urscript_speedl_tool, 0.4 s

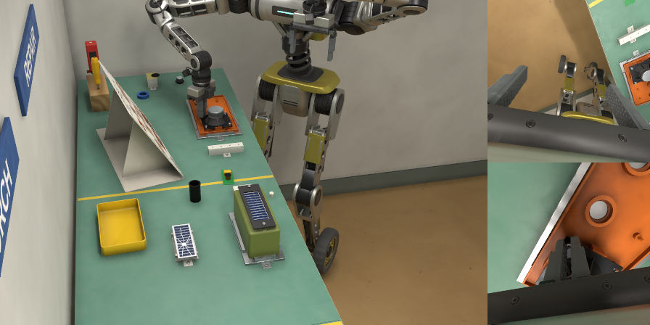R -145 1053 1953, -2 100 2, 53 -1 85, 8. L 208 705 1694, 0 100 0, -88 0 47, 110. Base. Camera 1090, 0 54 84, 100 -1 0

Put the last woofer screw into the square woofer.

speedl(in_tool([0.000, 0.000, 0.000, 0.00, 0.00, 0.00]), a=5) # right
rq_move(214) # right
speedl(in_tool([0.000, 0.000, 0.000, 0.00, 0.00, 0.00]), a=5) # left
rq_move(0) # left
set_base([0.000, 0.000, 0.000])
